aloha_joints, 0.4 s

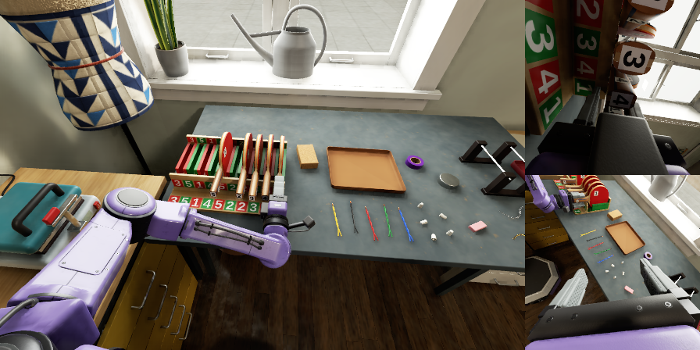R joints 143 105 66 95 89 104 -113, 446 -492 321, 53 60 -60, 85 -33 41, 94. L joints 72 22 68 97 -58 109 -9, 597 58 86, 100 10 0, 0 0 100, 44. Torso joints 784. Camera 128 15 639, 67 13 -73, 20 -98 0
[1.250, 0.385, 1.179, 1.697, -1.015, 1.899, -0.164, 0.47, 2.498, 1.836, 1.154, 1.649, 1.561, 1.814, -1.973, 1.00, 0.784]

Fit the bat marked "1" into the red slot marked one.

[1.251, 0.384, 1.181, 1.688, -1.006, 1.882, -0.154, 0.47, 2.498, 1.835, 1.153, 1.649, 1.561, 1.814, -1.973, 1.00, 0.784]
